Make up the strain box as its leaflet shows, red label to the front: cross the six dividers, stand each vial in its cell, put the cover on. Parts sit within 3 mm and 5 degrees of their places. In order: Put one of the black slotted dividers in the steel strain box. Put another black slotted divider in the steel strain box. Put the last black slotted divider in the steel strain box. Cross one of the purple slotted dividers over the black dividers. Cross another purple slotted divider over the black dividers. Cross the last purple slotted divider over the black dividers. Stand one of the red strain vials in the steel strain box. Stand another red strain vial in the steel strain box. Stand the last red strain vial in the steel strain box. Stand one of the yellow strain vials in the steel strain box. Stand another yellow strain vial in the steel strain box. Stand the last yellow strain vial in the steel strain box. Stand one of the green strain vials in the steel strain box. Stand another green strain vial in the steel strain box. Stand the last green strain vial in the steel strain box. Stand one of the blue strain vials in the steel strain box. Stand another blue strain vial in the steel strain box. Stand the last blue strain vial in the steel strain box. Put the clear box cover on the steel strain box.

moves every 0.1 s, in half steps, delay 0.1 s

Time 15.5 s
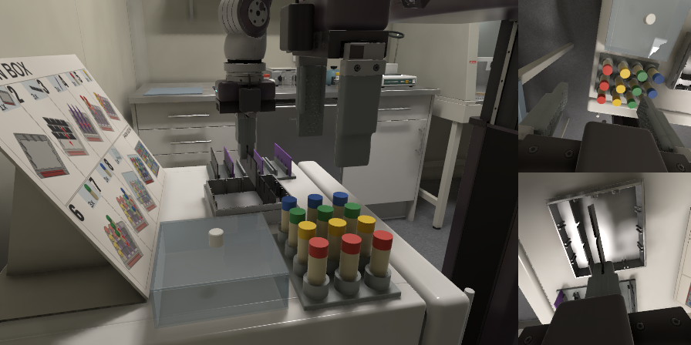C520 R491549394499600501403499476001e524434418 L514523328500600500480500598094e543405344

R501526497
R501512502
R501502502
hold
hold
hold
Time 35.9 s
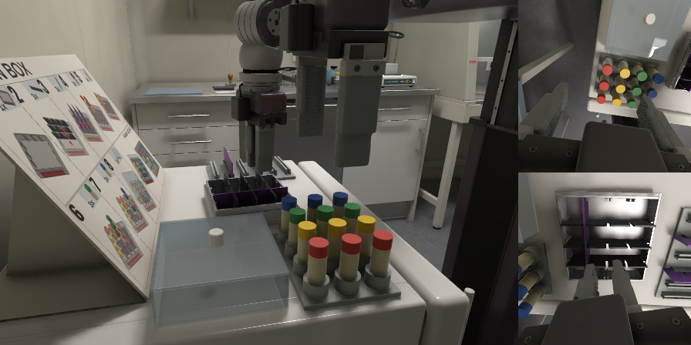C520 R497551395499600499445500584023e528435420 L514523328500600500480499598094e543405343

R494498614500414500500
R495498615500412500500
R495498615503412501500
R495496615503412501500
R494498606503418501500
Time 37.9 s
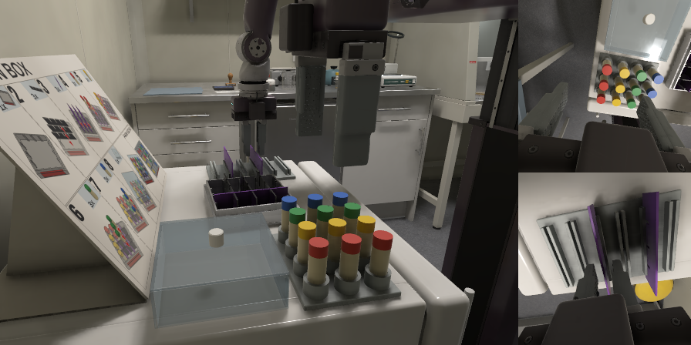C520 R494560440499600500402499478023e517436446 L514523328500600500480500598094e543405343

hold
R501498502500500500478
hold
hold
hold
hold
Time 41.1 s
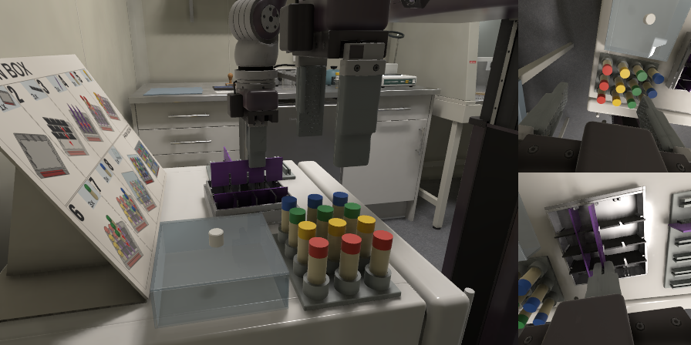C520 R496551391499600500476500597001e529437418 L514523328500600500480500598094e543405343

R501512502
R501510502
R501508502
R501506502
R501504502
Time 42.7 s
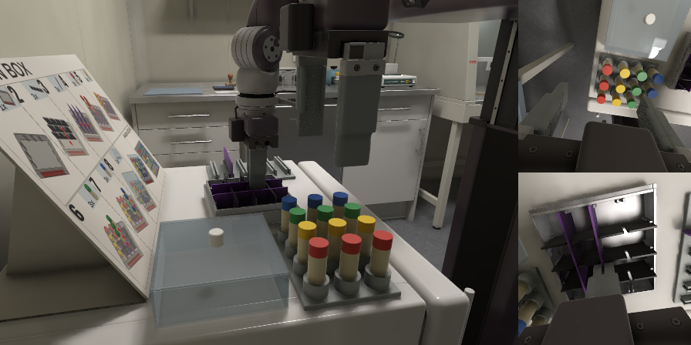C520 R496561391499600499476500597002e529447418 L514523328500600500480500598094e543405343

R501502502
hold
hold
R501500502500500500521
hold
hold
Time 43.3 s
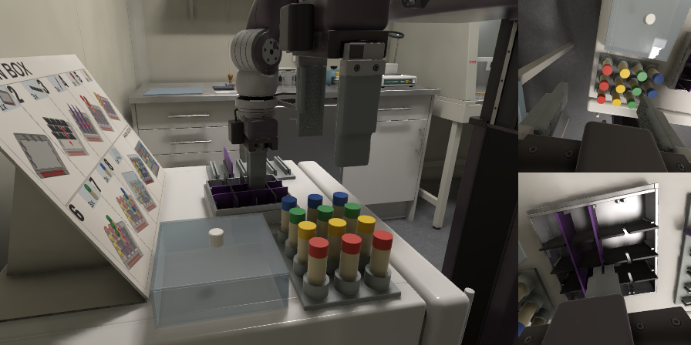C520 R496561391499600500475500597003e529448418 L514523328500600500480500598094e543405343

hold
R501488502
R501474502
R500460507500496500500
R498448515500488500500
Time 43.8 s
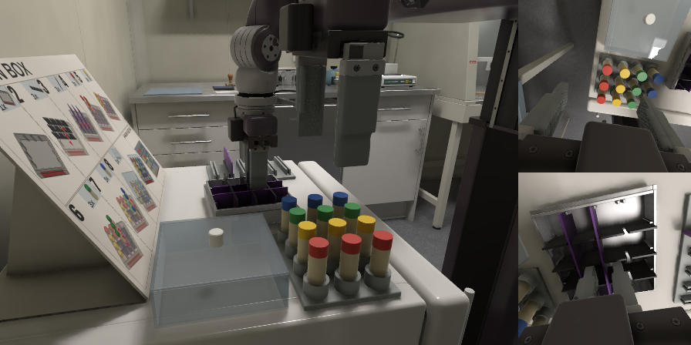C520 R496558391499600500475500597022e529443418 L514523328500600500480500598094e543405343

R491452531500472500500
R484474552502452499500
R477490570502434499500
R471496583502420499500
R468498590500414500500
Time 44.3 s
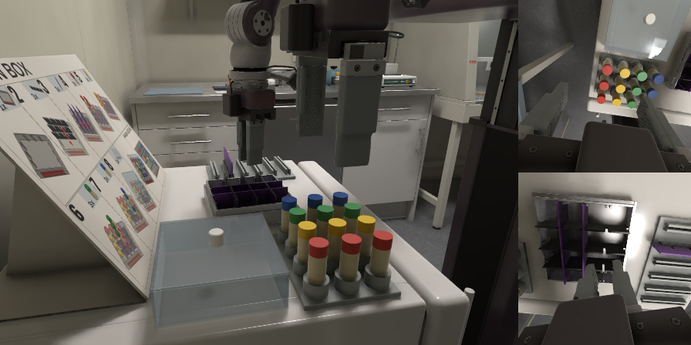C520 R492550403499600499439500579023e524435426 L514523328500600500480500598094e543405343

R468498590500414500500
R469498591503414501500
R469496591503412501500
R469498584501418502500
R473502575501428502500
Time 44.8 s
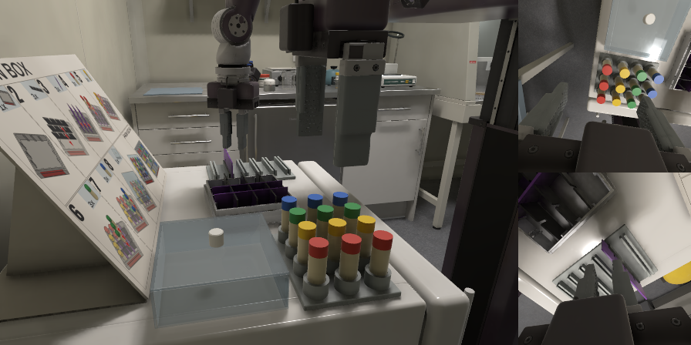C520 R483550426499600499401499512023e517433441 L514523328500600500480500598094e543405343

R480510556503446501500
R489522532503470501500
R495522515500488500500
R500512504500496500500
hold
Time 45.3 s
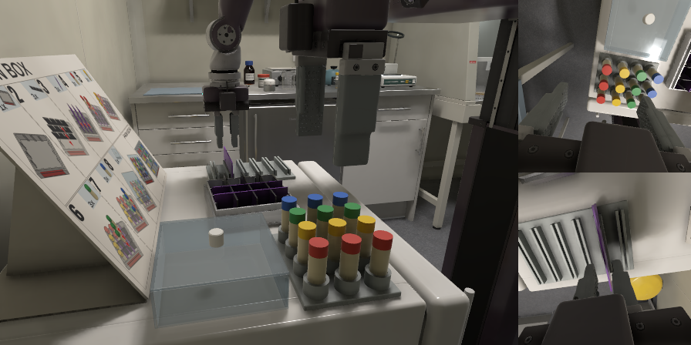C520 R479554436500600500402500478022e515437446 L514523328500600500480500598094e543405343

R503498501
hold
R501504502
R501514502
R501520502498502501500
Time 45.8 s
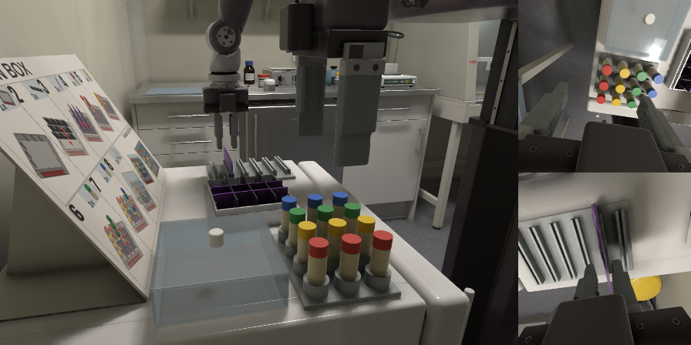C520 R479555436499600500402499478022e514439446 L514523328500600500480500598094e543405343

R501518502
R501512502
R503510501
hold
hold
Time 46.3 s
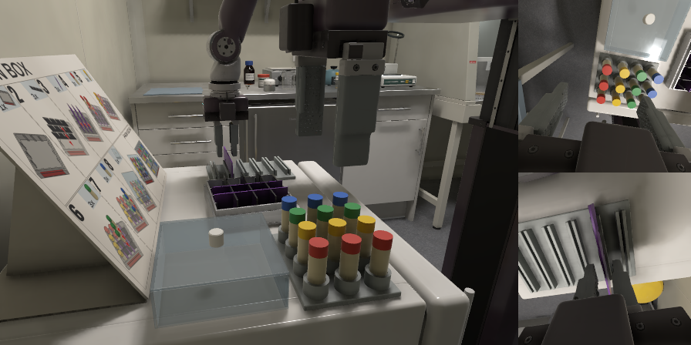C520 R479560437499600499402499479022e514442446 L514523328500600500480500598094e543405343

R501498502
R501500502500500500478
hold
hold
hold
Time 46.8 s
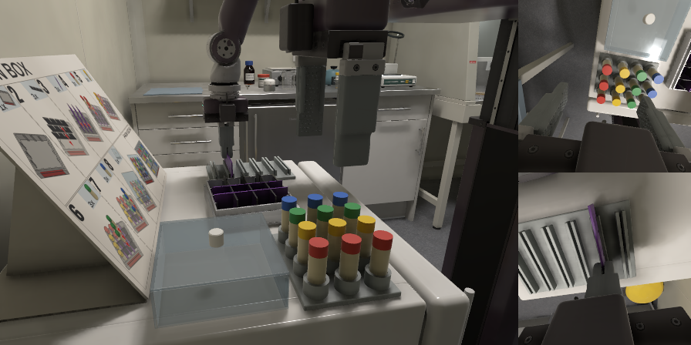C520 R479560437499600499402499479002e514443447 L514523328500600500480500598094e543405343

hold
hold
R503484501
R503464501
R502438499
R504422495500506500500
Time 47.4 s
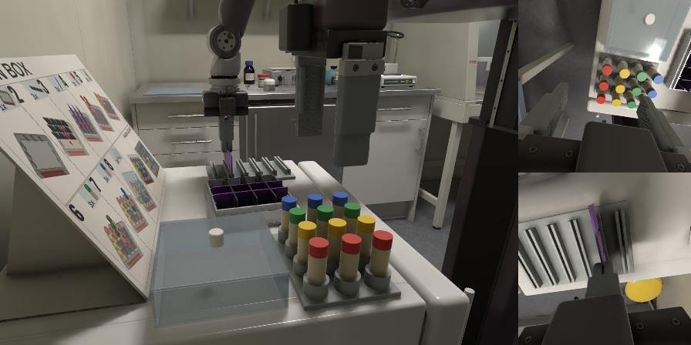C520 R479553436499600499402499479002e515436447 L514523328500600500480500598094e543405343

R513430478500528500500
R522452456500552500500
R528476438500574500500
R531492427499586498500
R533498424499592498500
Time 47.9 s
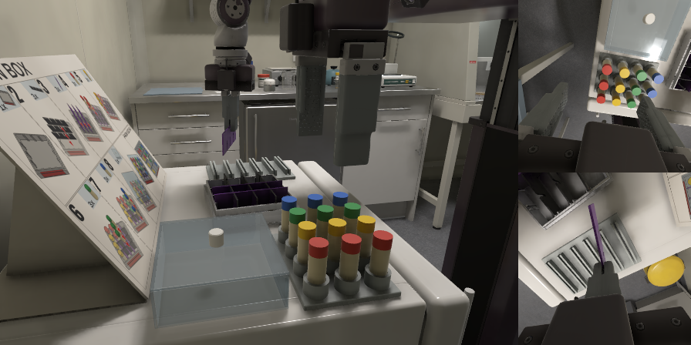C520 R483542426498600500402498521002e518426441 L514523328500600500480500598094e543405343

R535498423499592498500
R537498422497594499500
R536500424497592499500
R529504433498582501500
R524510443498568501500
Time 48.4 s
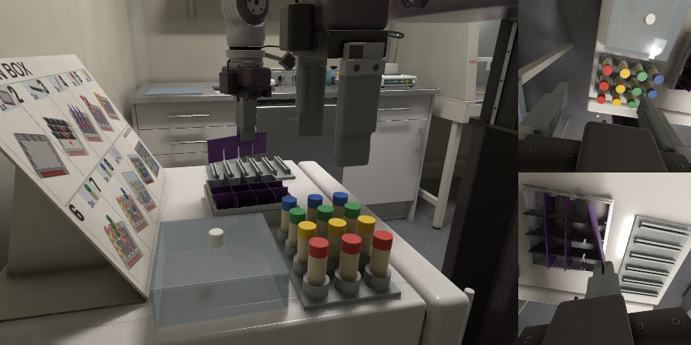C520 R492543405498600500450499587002e525427428 L514523328500600500480500598094e543405343

R516524465497544499500
R508532486497520499500
R504526500
R502512503
R501502502
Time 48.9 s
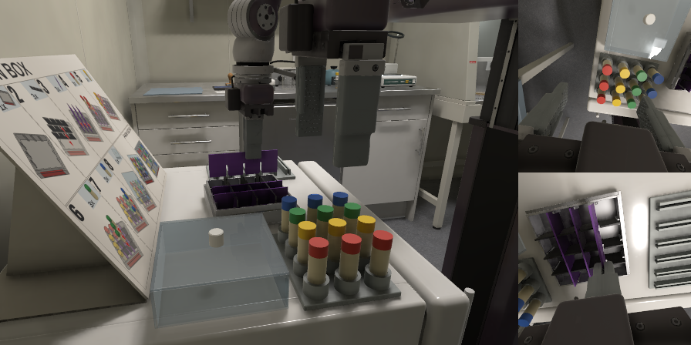C520 R494549398498600500476500597001e527433422 L514523328500600500480500598094e543405343

hold
hold
hold
R502506503
R502512503
R501516502
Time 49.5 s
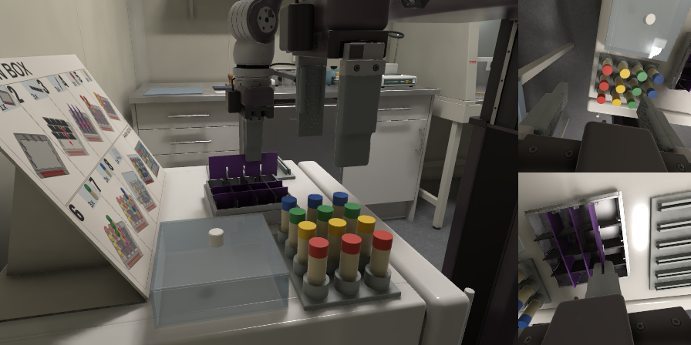C520 R494550398498600500475500597001e527435422 L514523328500600500480500598094e543405343

R499514503
R501512502
R501508502
R501506502
R502506503
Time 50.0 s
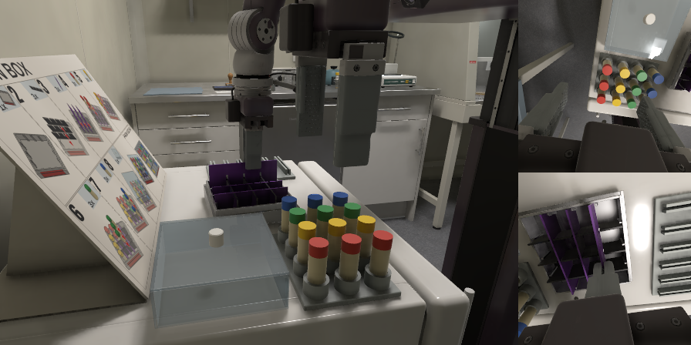C520 R494554398498600500475500597001e526438422 L514523328500600500480500598094e543405343

hold
hold
hold
R501506502
R498514501
R498514501
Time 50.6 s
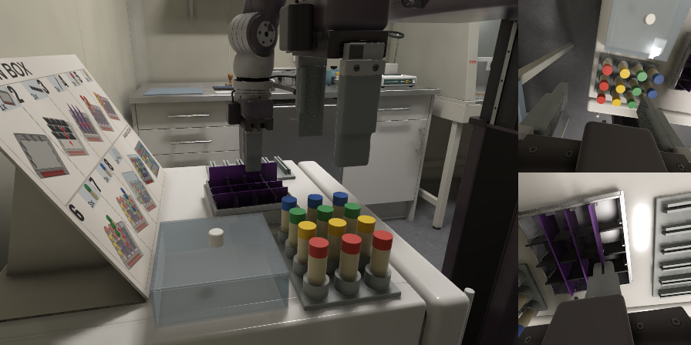C520 R494556398498600500475500597001e526440422 L514523328500600500480500598094e543405343

R501508502
R501510502
R499516503
R499516503
R500510500
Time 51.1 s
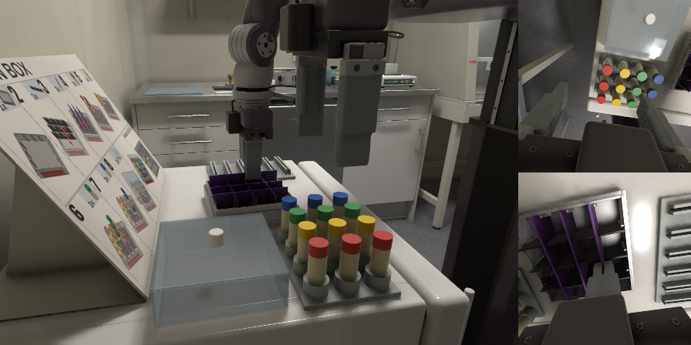C520 R494560399499600500475500597002e526444422 L514523328500600500480500598094e543405343

R500506500
R500504500
hold
hold
R499500503498500501521
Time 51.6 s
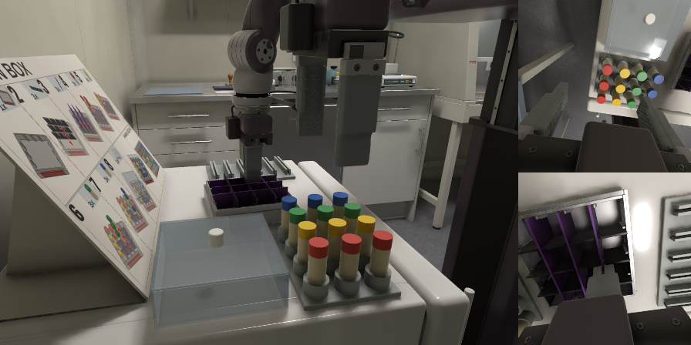C520 R494561398499600500475500597002e526446422 L514523328500600500480500598094e543405343

hold
hold
hold
R503488501 L502504503500500500460
R503470501 L503516505500500500460
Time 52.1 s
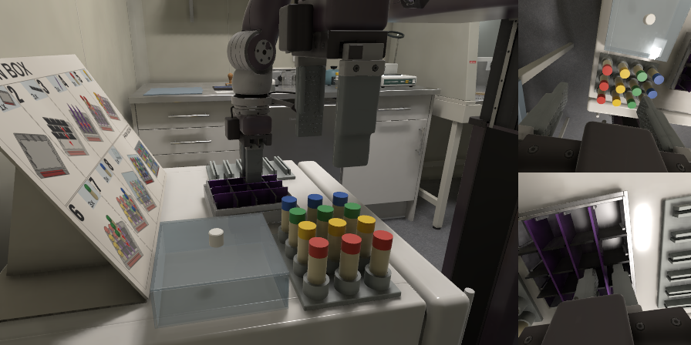C520 R494561398499600499475500597023e526445422 L514523328500600500480500598094e543405343

R501452509 L504536507500500500460
R500440523 L505562509500500500468
R499436548502502499500 L505578509
R496440578 L505582509498500501500
R491442601502504499500 L504568507
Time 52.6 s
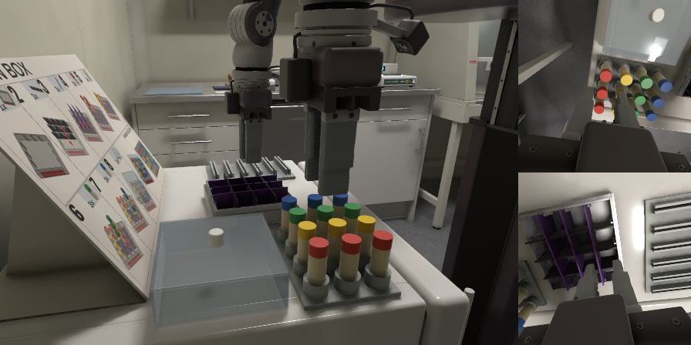C520 R493547405498600499476500597023e525429427 L514538329501600501480499598030e538419342

R492440617 L503546505
R492438622501504497500 L502524503
R491438625 L502508503
R490440623502504499500
R492442617 L501498502
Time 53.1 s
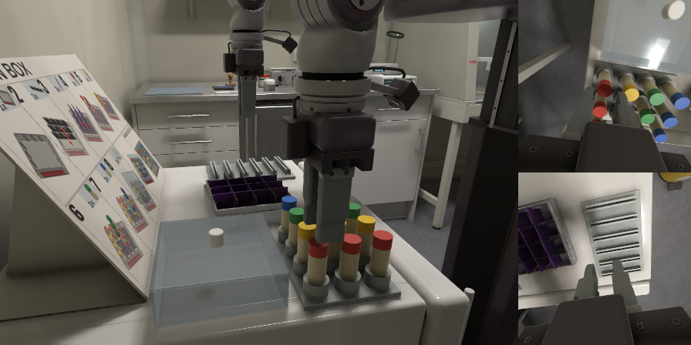C520 R490532435498600499479501598023e523411448 L514547330500600500480500598030e537425341

R494452597503502498500
R498466569503502498500
R498480539
R500490516
hold
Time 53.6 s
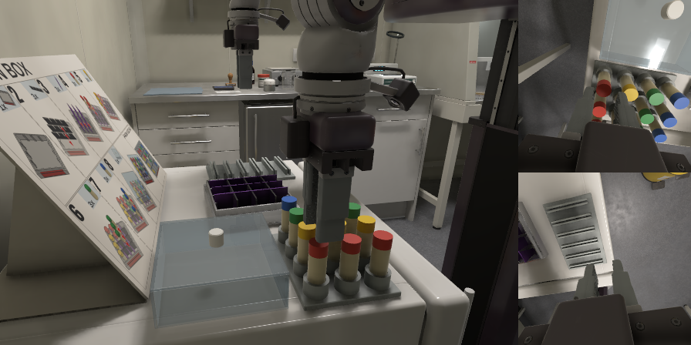C520 R489523454499600500481500598023e524404458 L514547330500600500480500598030e537425341

hold
hold
L499506498
L496516498
L497522499
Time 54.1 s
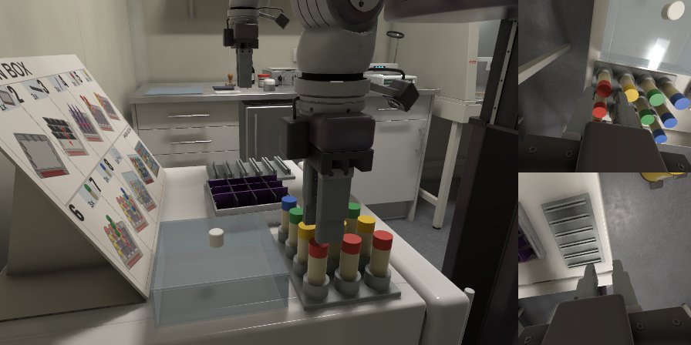C520 R489522454499600500481500598023e524404458 L514548330500600500480500598030e537427341

L500524500
L502518499
L503510501498498501487
hold
hold
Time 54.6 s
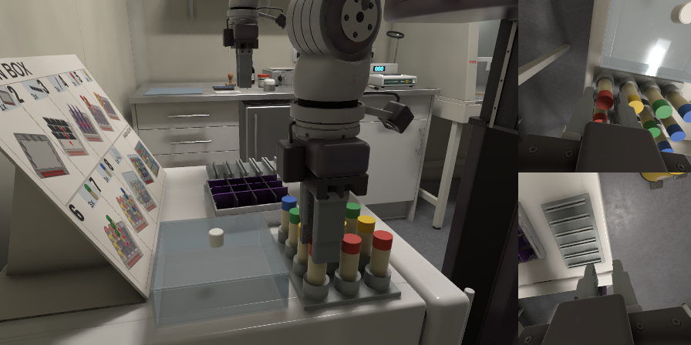C520 R489523454499600500481500598023e524404458 L513553330500600500479500598020e536431341

hold
L501496502
L501482502
R501498502 L501464502
L502436499
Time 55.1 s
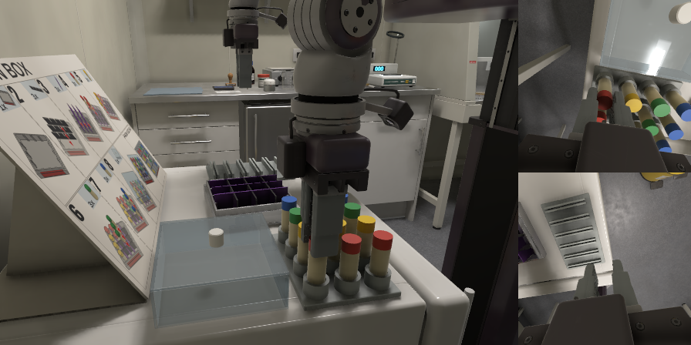C520 R489523454499600500481500598023e524404458 L513551330500600499480501598020e536430341

L501418502
L494422518
L487442536
L475468562502498499500
L464488587
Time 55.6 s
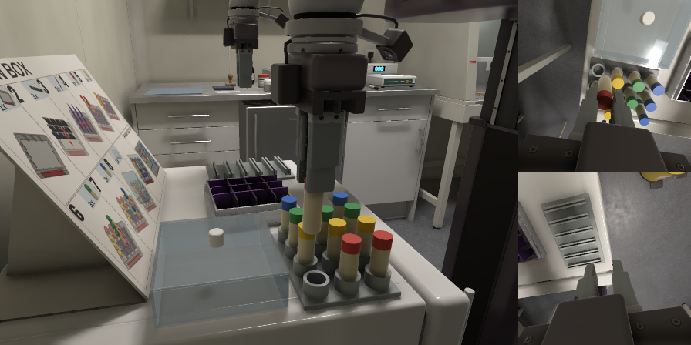C520 R489522454499600500481500598023e524404458 L510534337500600499479500598020e538414348

L454498605500498500500
L450500617500496500500
L448500623
L450500622503496501500
L453500615
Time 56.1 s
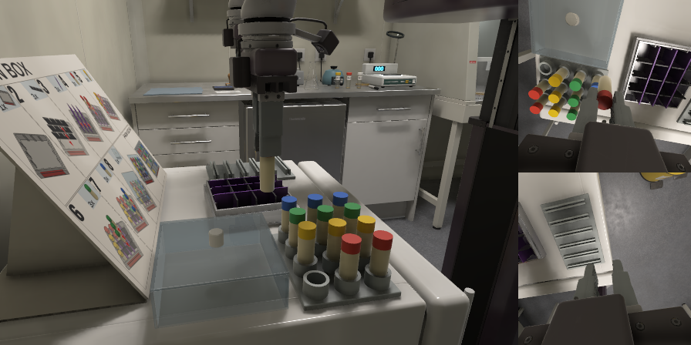C520 R489523454499600500481500598023e524404458 L497534367500600499476501597020e531416370

L456500604503498501500
L468500578501498502500
L479500550501498502500
L491502524
L499504505
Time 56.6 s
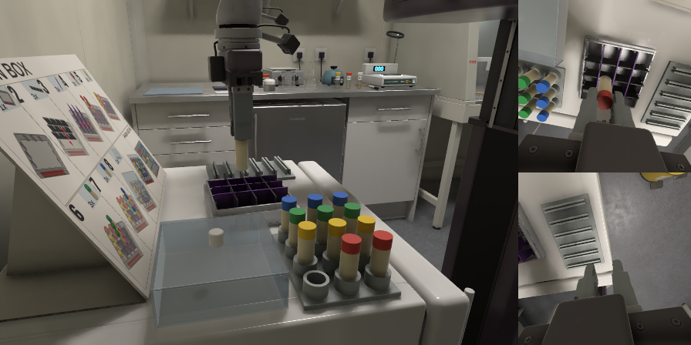C520 R489523454499600500481500598023e524404458 L490534385500600500474501597020e530421382

L502504499
hold
hold
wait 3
L502498496
hold
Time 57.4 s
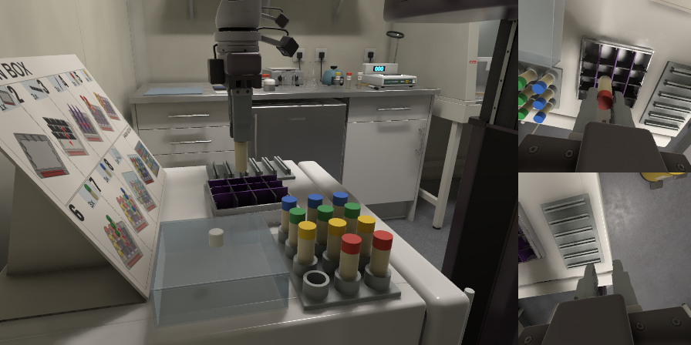C520 R489523454499600500481500598023e524404458 L490535385500600500474500597020e529421382

hold
hold
L502520499
L500542500502500499500
L501558502
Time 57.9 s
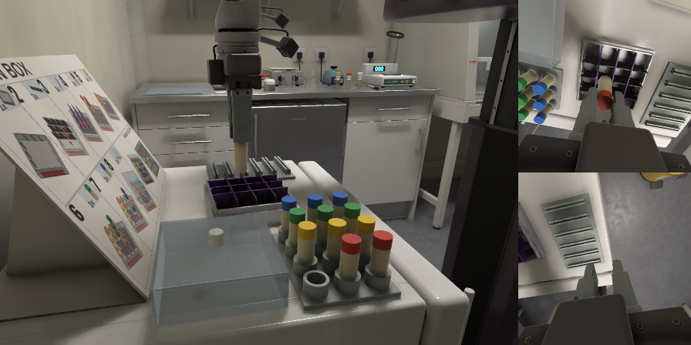C520 R489522454499600500481500598023e524404458 L490538385501600500474500597020e528425381

L501560502
L503556501
L504544500
L504528500
L502516499
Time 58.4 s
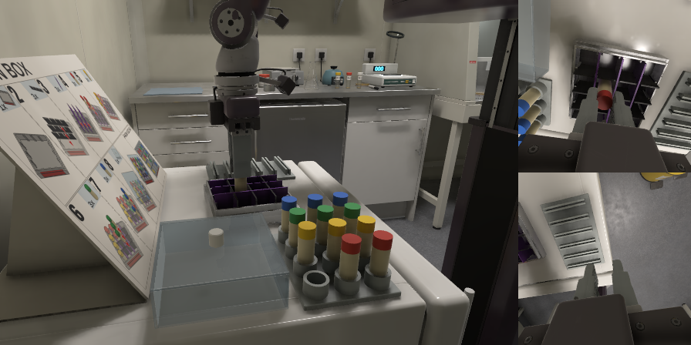C520 R489523454499600500481500598023e524404458 L489552385501600501474500597020e527438381

L502508499
L502504499
hold
hold
L503500501500500500510
hold
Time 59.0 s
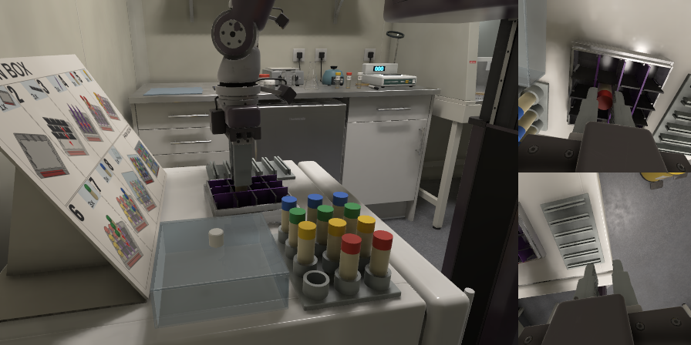C520 R489523454499600500481500598023e524404458 L489554385500600500474500597020e527439381

hold
hold
L502490499
L502474499
L504462495
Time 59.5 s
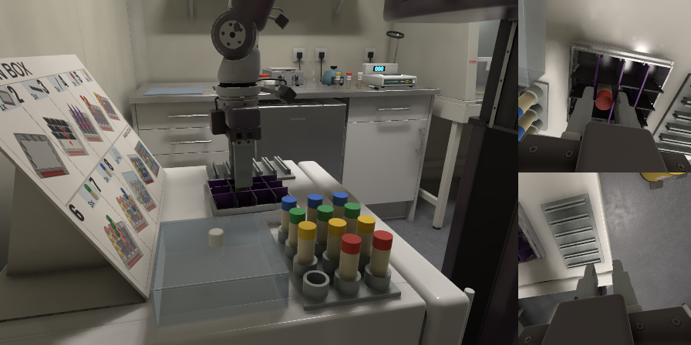C520 R489523454499600500481500598023e524404458 L489553385501600500474500597030e527437381

L510456489
L520464471
L534482449500502500500
L550496425
L563500408500504500500
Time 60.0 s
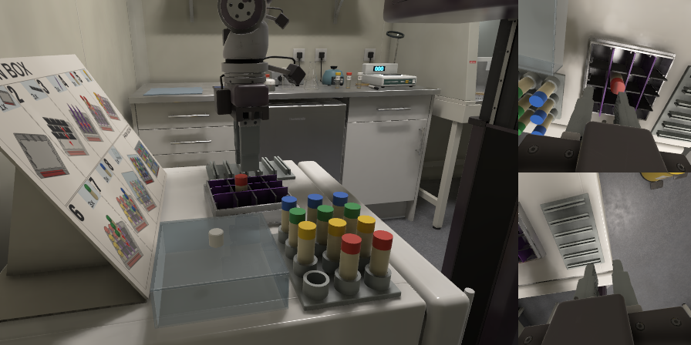C520 R489523454499600500481500598023e524404458 L494546377500600501475499597030e529427374

L569498397
L571498394500504500500
L571500394
L571500394497504499500
L566500401
